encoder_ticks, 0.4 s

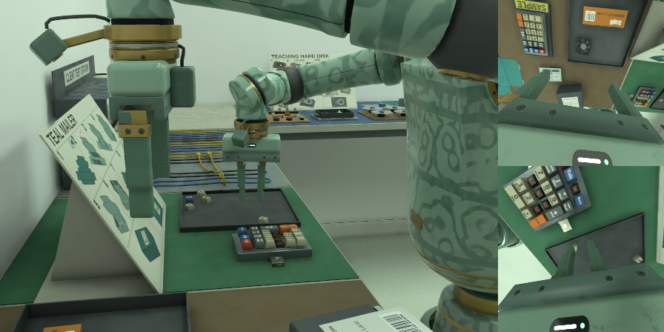R joints 83 30 -79 108 115 -117 29, 459 -102 77, 1 1 -100, 100 -6 1, 25. L joints 119 49 -97 71 142 -124 65, 575 385 257, 0 0 -100, 0 -100 0, 110. Torso joints 268. Base. Camera 495 866 408, -3 -96 -27, -100 3 0
2990,2394,1144,3279,3353,714,2373,25,3398,2611,941,2851,3669,632,2784,110,268,0,0,2048

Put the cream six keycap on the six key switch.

2972,2505,1190,3156,3332,752,2290,25,3397,2610,941,2850,3669,632,2783,110,268,0,0,2048
